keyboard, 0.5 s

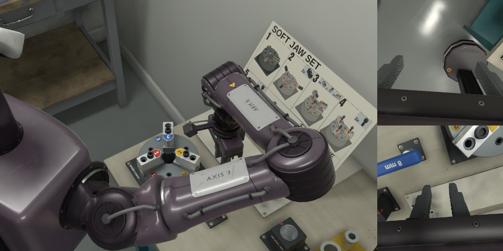R 93 957 670, -1 100 1, -33 -1 94, 26. L -378 758 1021, 0 100 0, 86 0 -51, 110. Base. Camera 1973, 1 78 63, 100 -1 0

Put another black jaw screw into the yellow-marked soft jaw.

R> d130 f64 s21 e9 L> d1
